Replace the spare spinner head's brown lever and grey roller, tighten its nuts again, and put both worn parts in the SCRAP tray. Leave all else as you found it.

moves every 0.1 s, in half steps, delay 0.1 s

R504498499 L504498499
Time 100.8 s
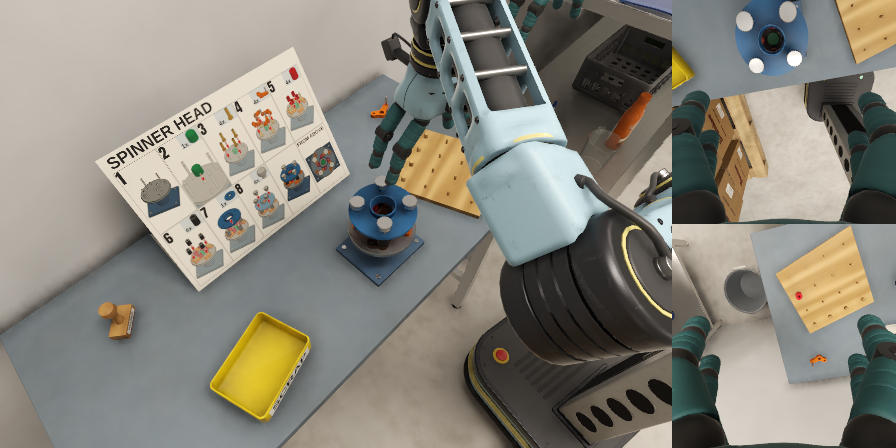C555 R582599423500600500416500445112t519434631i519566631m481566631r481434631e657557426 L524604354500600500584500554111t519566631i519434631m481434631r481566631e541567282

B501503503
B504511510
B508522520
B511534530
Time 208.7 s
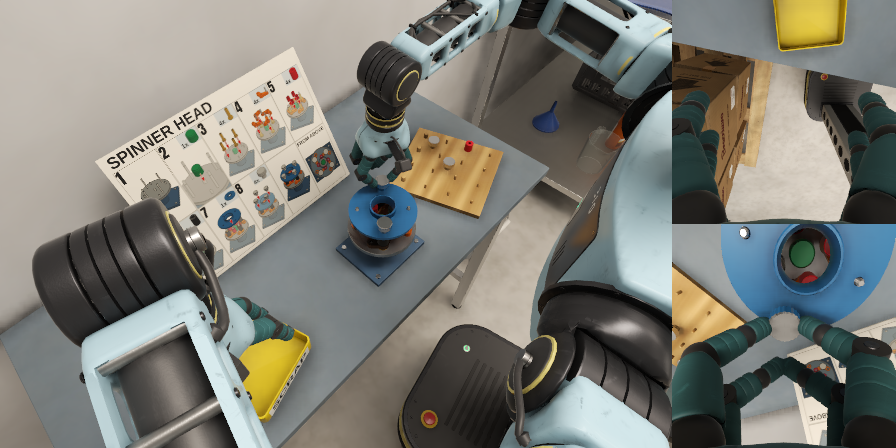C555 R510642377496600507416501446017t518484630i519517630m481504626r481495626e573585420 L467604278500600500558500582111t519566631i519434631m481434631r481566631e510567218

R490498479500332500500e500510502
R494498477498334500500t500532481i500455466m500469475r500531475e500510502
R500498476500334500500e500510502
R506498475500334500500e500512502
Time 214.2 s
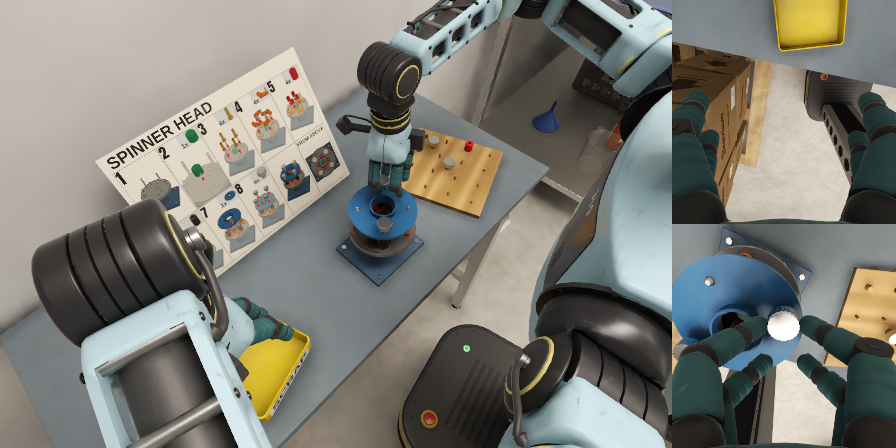C555 R517641372508600497535500594023t518480631i519519631m481518631r481483631e574580420 L467604278500600500558500582111t519566631i519434631m481434631r481566631e510567218

R505500515500400500500t500512496i500486495m500487495r500513494
R501498520500362500500t500518494i500478490m500479491r500521490e498508500
R498498523500342500500t500518493i500475488m500479490r500521489e498508500
R494498523500336500500t500518493i500474488e498508500
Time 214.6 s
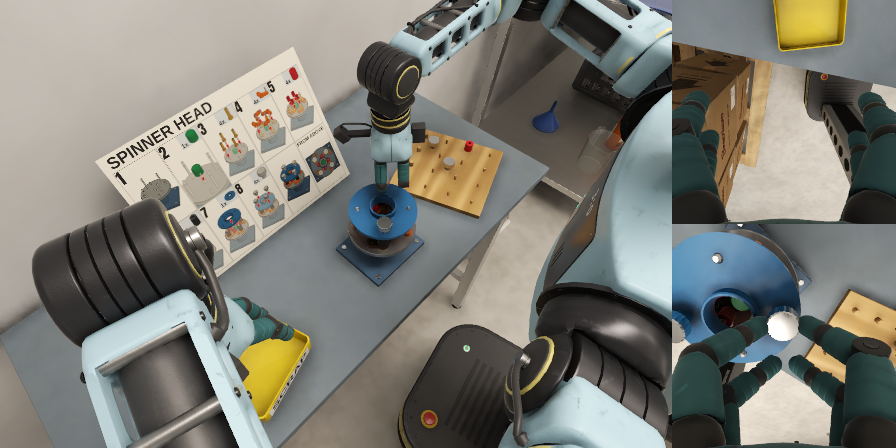C555 R517642374509600501486500599019t518482631i519517631m481507627r481495627e573581420 L467604278500600500558500582111t519566631i519434631m481434631r481566631e510567218

R488498522500334500500r500513493e498508500
R485498517500334500500e498508500
R480498514500334502500e500508502
R479498508500334502500e500508502
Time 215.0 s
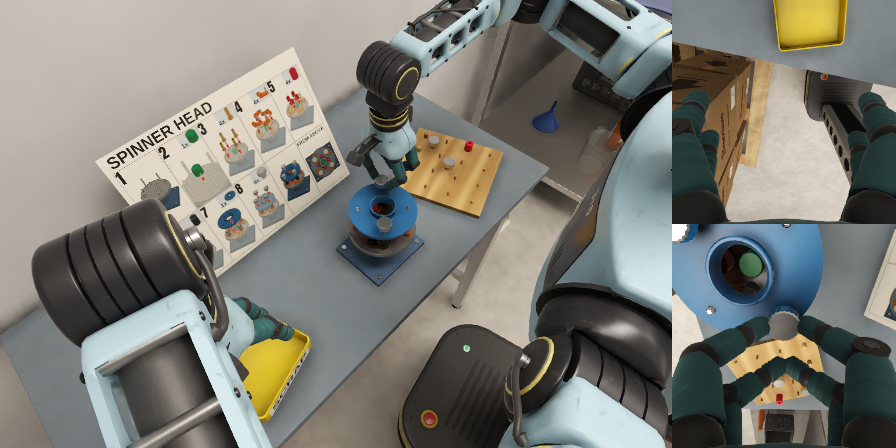C555 R515641377505600507414500552018t518483631i519517631m481506627r481495627e573582420 L467604278500600500558500582111t519566631i519434631m481434631r481566631e510567218

R478498502500332502500e500508502
R477498498500332500500e498508500
R480498491500332500500e498510500
R482498487500334500500e498512500
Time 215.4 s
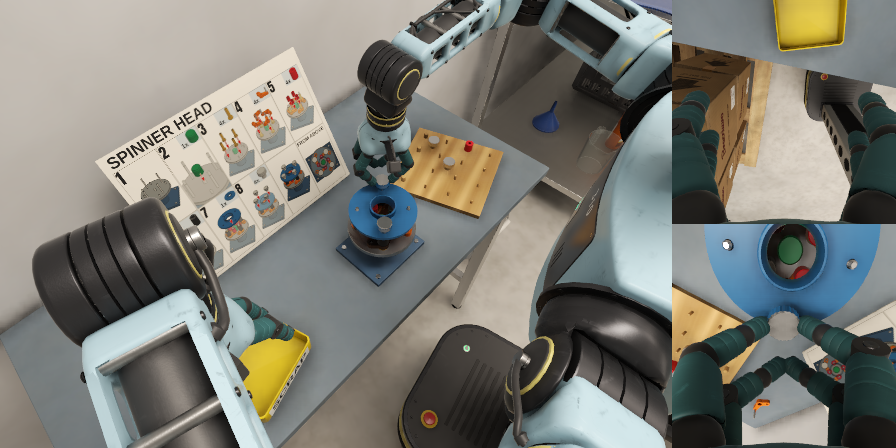C555 R511641378497600508406500465018t518483630i519517631m481506627r481495627e573584420 L467604278500600500558500582111t519566631i519434631m481434631r481566631e510567218

R487498482500334502500e498512500
R490498479500334502500e498512500
R496498476500334502500e498512500
R500498476500334500500e498512500
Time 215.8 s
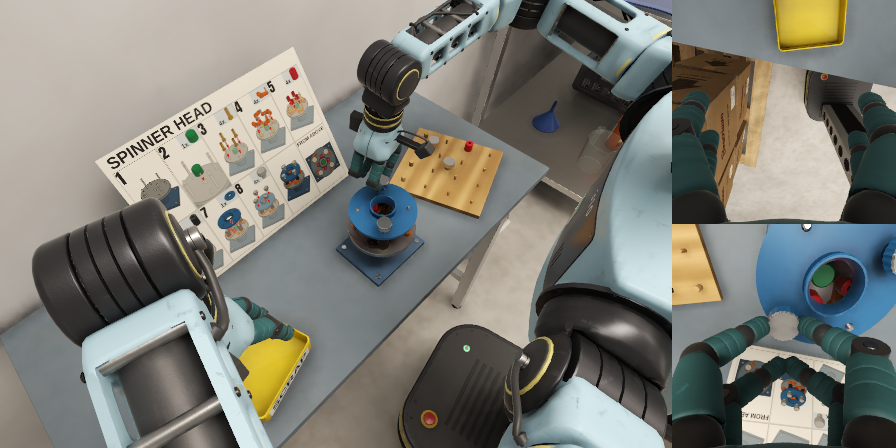C555 R508641375492600503468500405018t518483630i519517631m481506627r481495627e573585421 L467604278500600500558500582111t519566631i519434631m481434631r481566631e510567218

R506498477500332500500
R512498478500332500500
R517498481500332502500
R522498484500334502500e498514500
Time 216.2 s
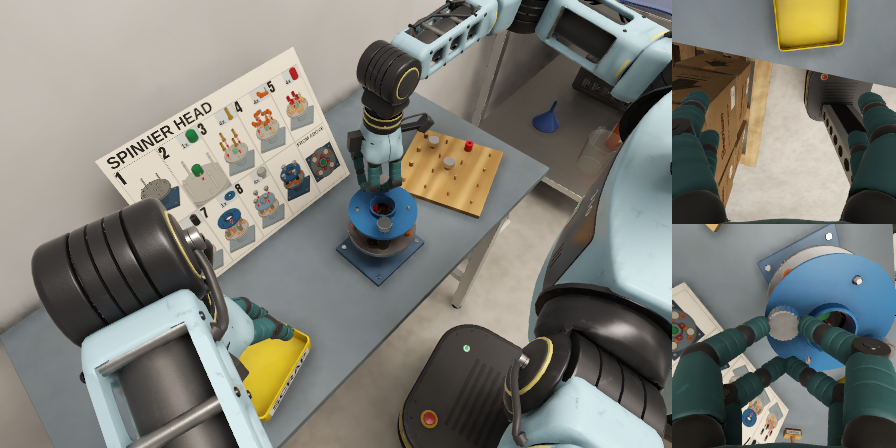C555 R509641371493600495554500416018t518483630i519517631m481506627r481495627e573588421 L467604278500600500558500582111t519566631i519434631m481434631r481566631e510567218

R525498490500334500500e498512500
R525498494500334500500e498506498
R526498498500342500500e498506498
R520496501500382500500
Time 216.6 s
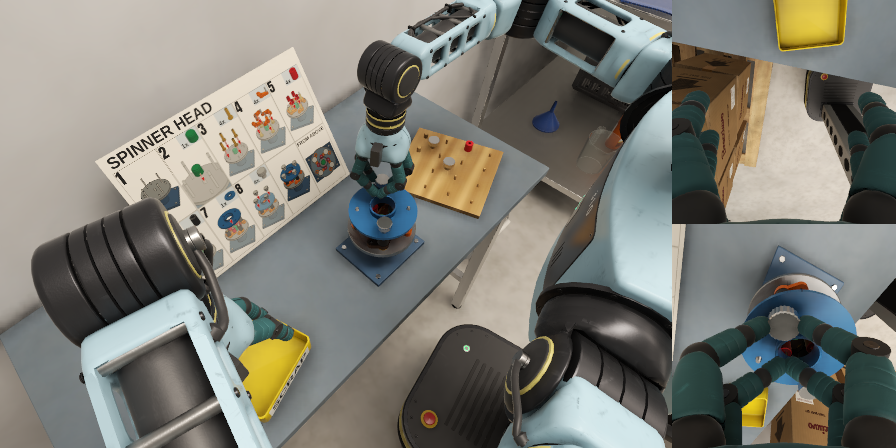C555 R512641369499600492599500488018t518483630i519517631m481506627r481495627e573590421 L467604278500600500558500582111t519566631i519434631m481434631r481566631e510567218

R513492502500430500500
R506492501
hold
hold
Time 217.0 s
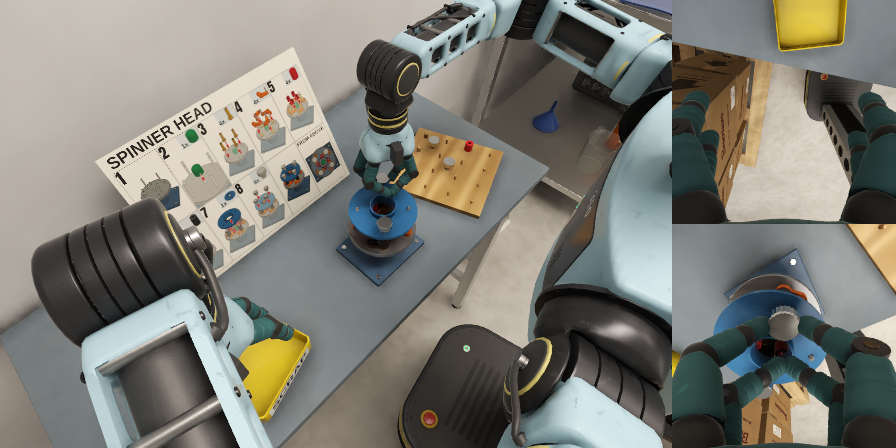C555 R514641369503600492596500529018t518483630i519517631m481506627r481495627e573590421 L467604278500600500558500582111t519566631i519434631m481434631r481566631e510567218

hold
R504498501
hold
hold
R502492502
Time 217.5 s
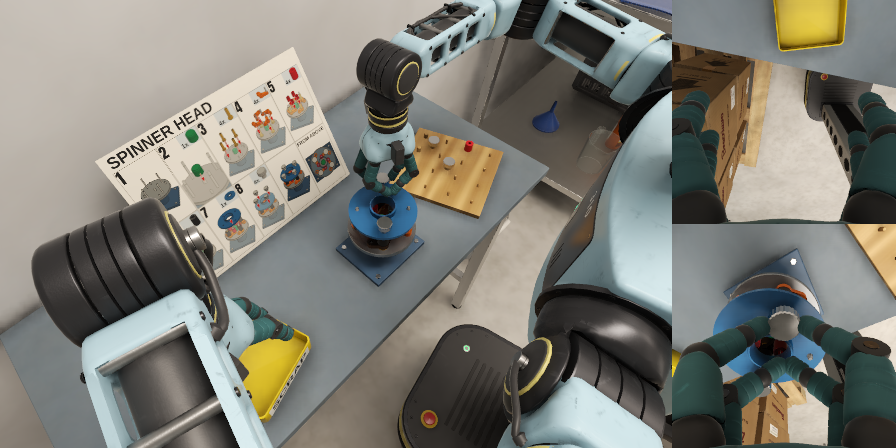C555 R514640369503600492596500529018t518483630i519517631m481506627r481495627e573590421 L467604278500600500558500582111t519566631i519434631m481434631r481566631e510567218

R502486502500504500500
R506480509500518500500
R511478518500540500500
R519486537500574500500
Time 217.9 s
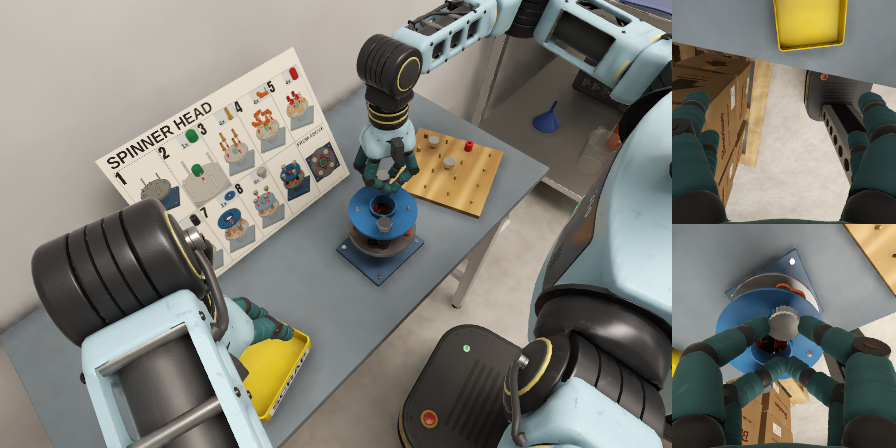C555 R514638370502600492598500522018t518483630i519517631m481506627r481495627e574589421 L467604278500600500558500582111t519566631i519434631m481434631r481566631e510567218

R528498556500604500500
R533512571500630500500e568496541
R536522581500644500500
R535532585500652500500
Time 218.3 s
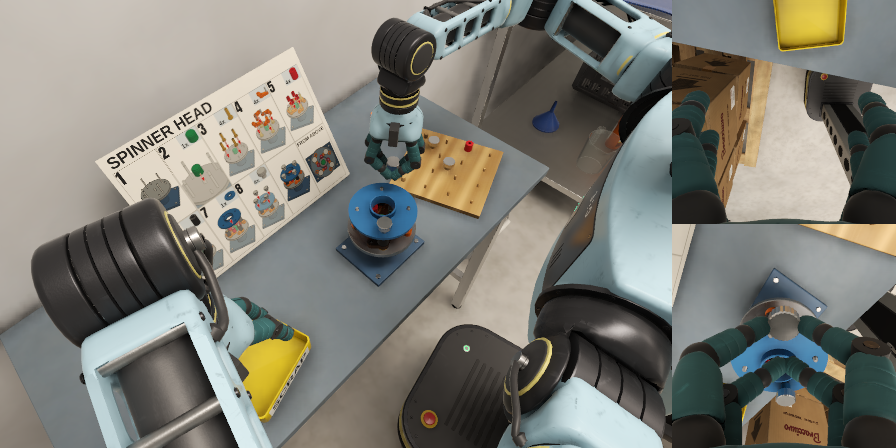C555 R518639380497600492592500462018t518483630i519517631m481506627r481495627e583588427 L467604278500600500558500582111t519566631i519434631m481434631r481566631e510567218

R537542585500654500500
R537554583500654500500
R536564581500656500500e563520522
R538570581500656500500e560518518
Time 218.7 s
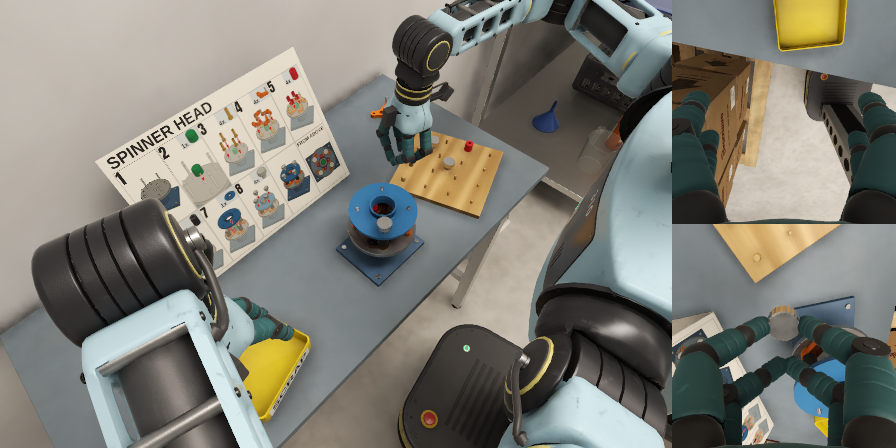C555 R524646393492600497534500406018t518483630i519517631m481506627r481495627e595591432 L467604278500600500558500582111t519566631i519434631m481434631r481566631e510567218

R542572580500656500500
R546572575500650500500
R546566569500640500500
R540556554500616500500
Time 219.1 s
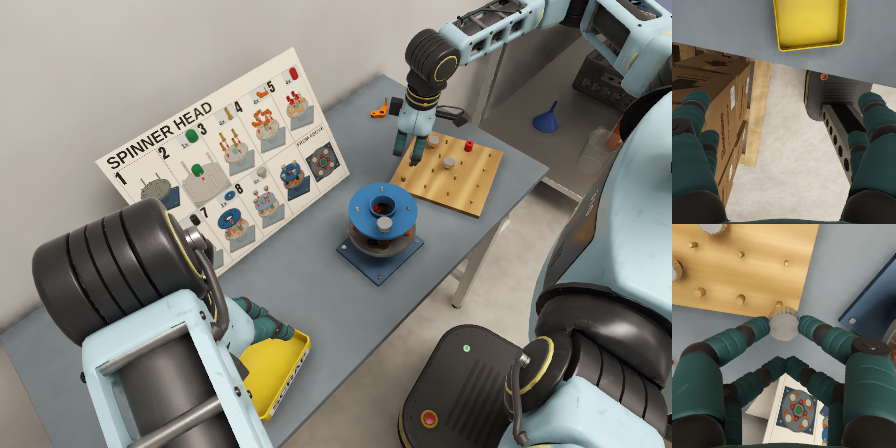C555 R530658405492600503455500411018t518483630i519517631m481506627r481495627e604595434 L467604278500600500558500582111t519566631i519434631m481434631r481566631e510567218

R531540539500586500500
R520524523500552500500
hold
hold
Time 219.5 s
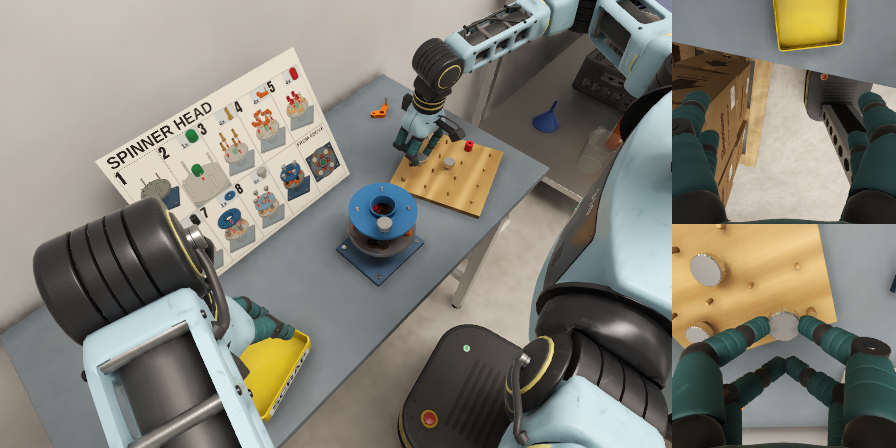C555 R534663410494600506426499433018t518483630i519517631m481506627r481495627e607597434 L467604278500600500558500582111t519566631i519434631m481434631r481566631e510567218

hold
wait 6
R502506498
R502516498
R502534498e489508498
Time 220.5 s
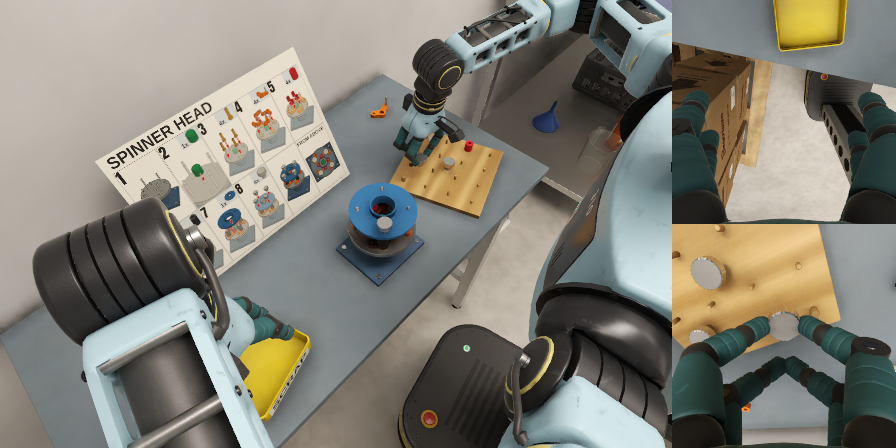C555 R534664410494600506425500434018t518483630i519517631m481506627r481495627e608598434 L467604278500600500558500582111t519566631i519434631m481434631r481566631e510567218

R502548498e489512498
R502546500
R502538500
R502522500500500500500
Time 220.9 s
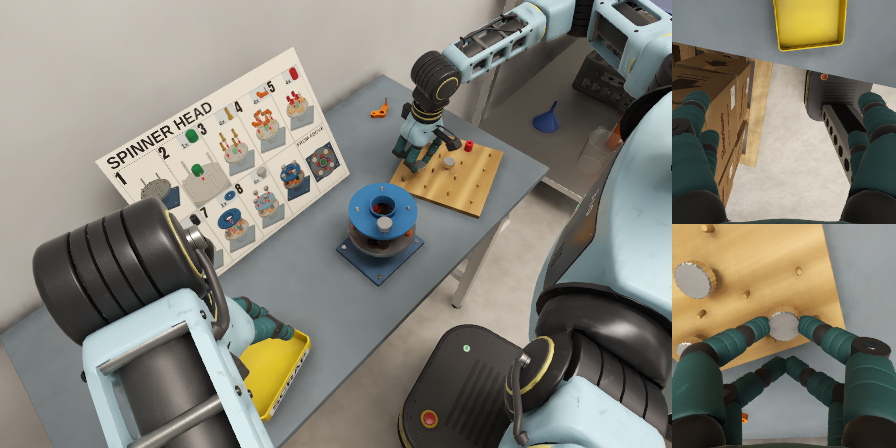C555 R534670410494600506425500434018t518483630i519517631m481506627r481495627e606599434 L467604278500600500558500582111t519566631i519434631m481434631r481566631e510567218

hold
hold
hold
hold
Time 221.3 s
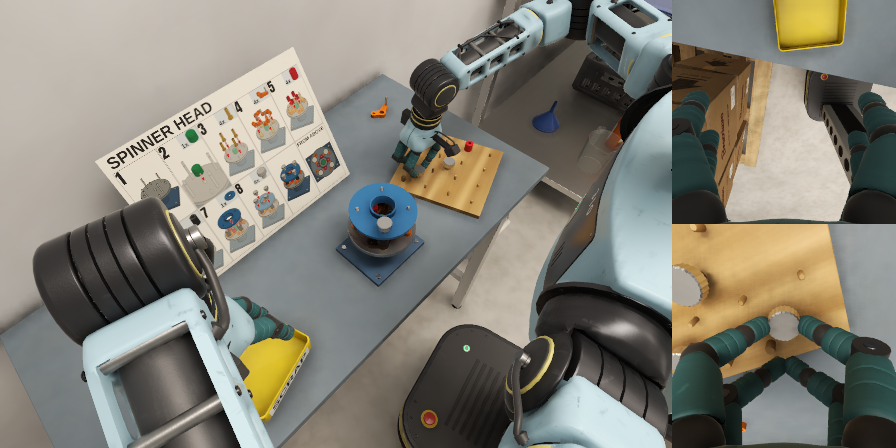C555 R534672410495600506425500434018t518483631i519518631m481507627r481495627e606600434 L467604278500600500558500582111t519566631i519434631m481434631r481566631e510567218

Rt500509497i500486495m500493497r500506497
Rt500499500i500499500m500499500r500499500
Rt500498500i500502500m500502500r500498500
Rt500496500i500504500m500504500r500496500
Rt500494500i500506500m500510502r500490502
R502498500t500493500i500506500m500512503r500487503
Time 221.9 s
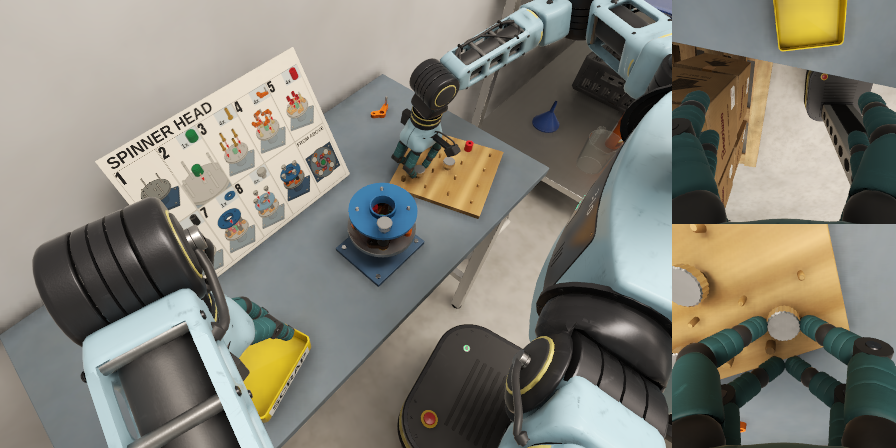C555 R534672410495600506425500434026t518479631i519521631m481510628r481491627e606600434 L467604278500600500558500582111t519566631i519434631m481434631r481566631e510567218

R502494500t500497500i500503500m500512503r500487503
R502484500500502500500m500509502r500490502
R501466496500510500500
R498446488500522500500r500496501
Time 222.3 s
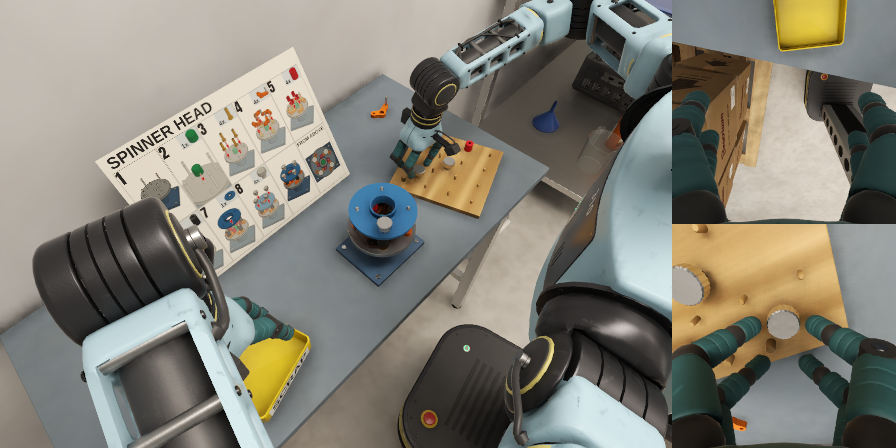C555 R534671410495600506424500435033t518475631i519525631m481522630r481478630e606599434 L467604278500600500558500582111t519566631i519434631m481434631r481566631e510567218

R493426469500548500500
R487412449500578500500
R483404428500610500500m500501500e437466489 Le500496502
R480400410500634500500e422458481
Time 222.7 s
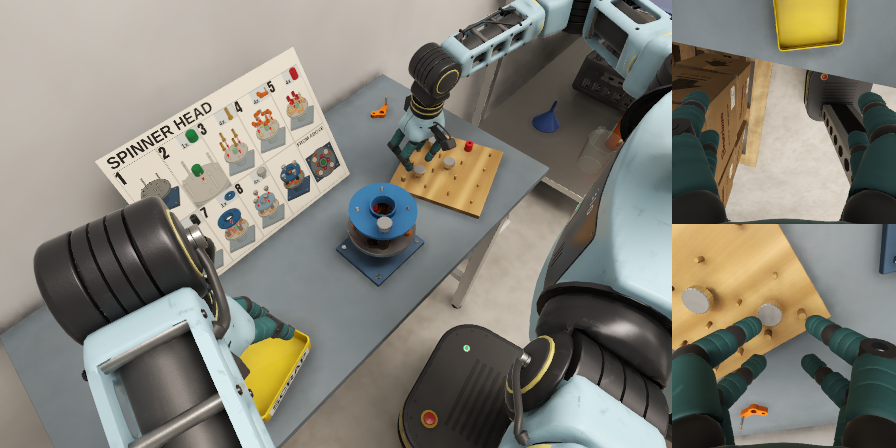C555 R532658403497600508406500465033t518475631i519524631m481523631r481476631e602596434 L467604278500600500558500582111t519566631i519434631m481434631r481566631e510567218

R480402396500648500500
R478406384500654498500
R474416373500654498500
R470430363500656500500
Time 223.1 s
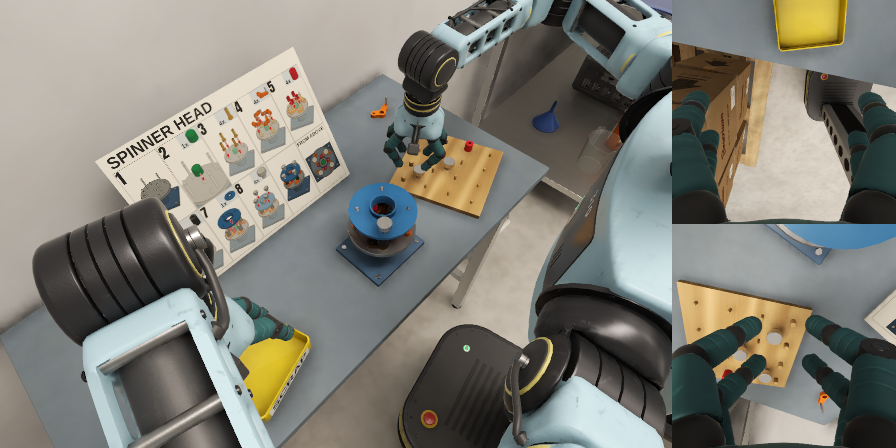C555 R528643387504600508409500542033t518475631i519524631m481524631r481476631e587589429 L467604278500600500558500582111t519566631i519434631m481434631r481566631e510567218

R465446354500656500500e391468432
R459460347498654500500e393466419
R458480353498644500500
R461502367498628500500
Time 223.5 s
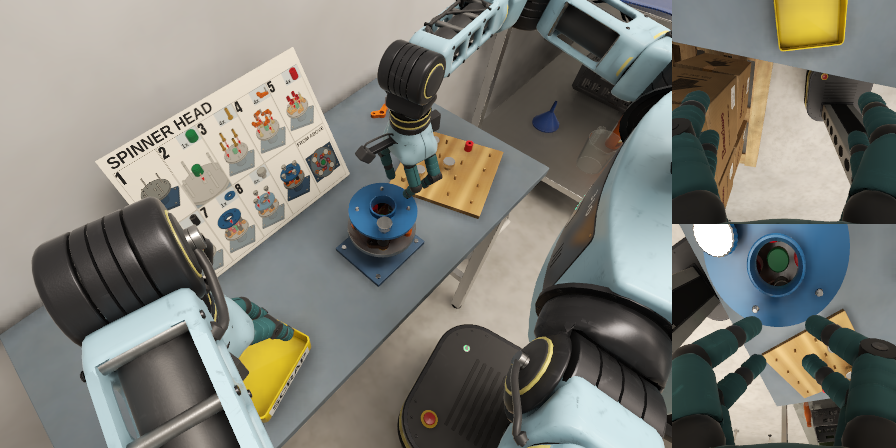C555 R522637367508600504460500592033t518475631i519524631m481524631r481476631e574585421 L467604278500600500558500582111t519566631i519434631m481434631r481566631e510567218

R468524400498598502500
R481536434498566502500
R490536465498538502500
R496526487
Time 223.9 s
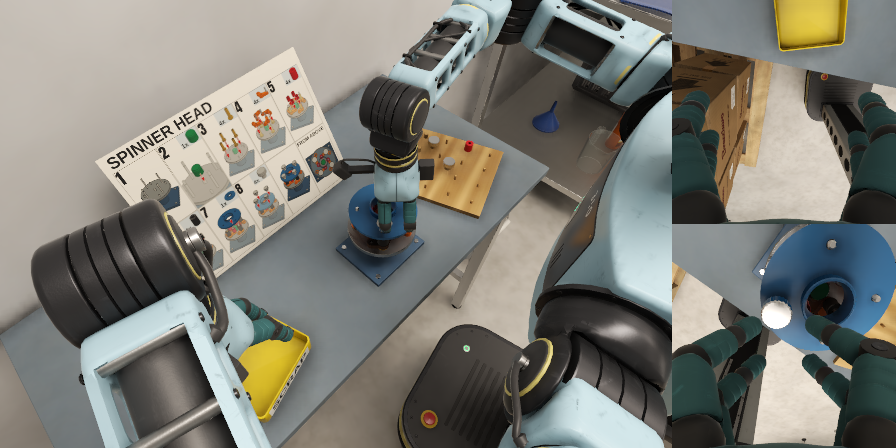C555 R517640350509600499513500599033t518475631i519524631m481524631r481476631e562585410 L467604278500600500558500582111t519566631i519434631m481434631r481566631e510567218

R499516496
hold
R502502500
hold
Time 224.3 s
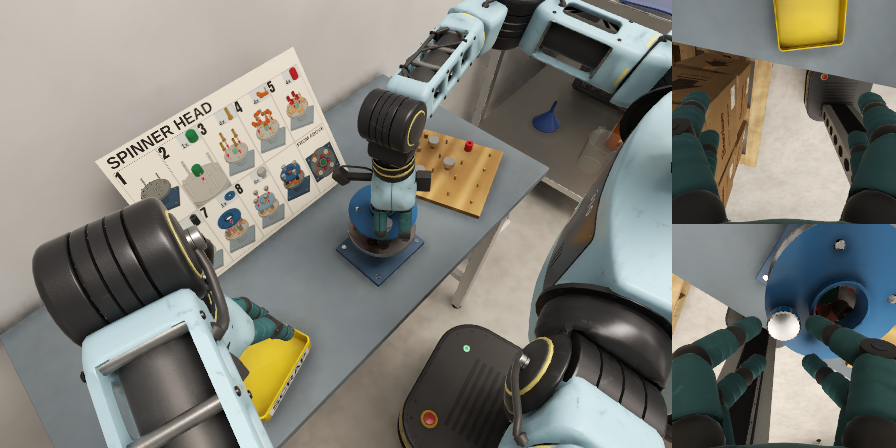C555 R517642350508600498516500599033t518475631i519525631m481524631r481476631e561586409 L467604278500600500558500582111t519566631i519434631m481434631r481566631e510567218

hold
R502500502500498500500t500511500i500489500m500490500r500510500
Rt500511497i500482495m500484495r500517495
R504500501500496500500t500526488i500460478m500461479r500539479
Rt500537475i500449454m500451456r500549455
R504498499500496502500t500539470i500448446m500458455r500542454
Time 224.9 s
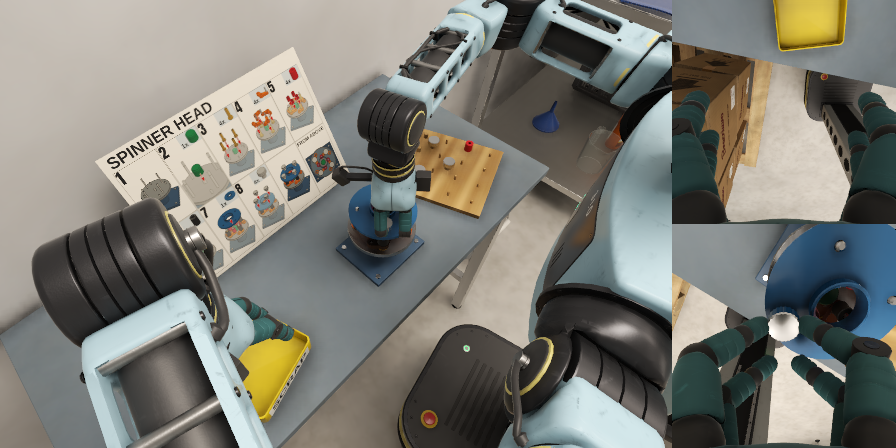C555 R517642350509600499514500599018t518483629i519517630m481505625r481495625e561586409 L467604278500600500558500582111t519566631i519434631m481434631r481566631e510567218

R504498501500488502500t501540471i500448446m500461458r500539458
R503498508500448502500m500461459r500539458
R501498516500400500500t501538472
R497498521500362500500e500500500
